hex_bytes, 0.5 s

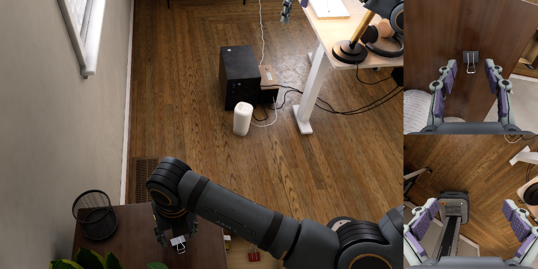R 291 599 971, 0 100 0, 63 0 77, 106. L -50 735 311, 0 100 1, 94 0 34, 50. Camera 1614, 0 78 63, 100 0 0

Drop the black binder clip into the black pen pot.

8008008008008008000017F080890A8168077DD861
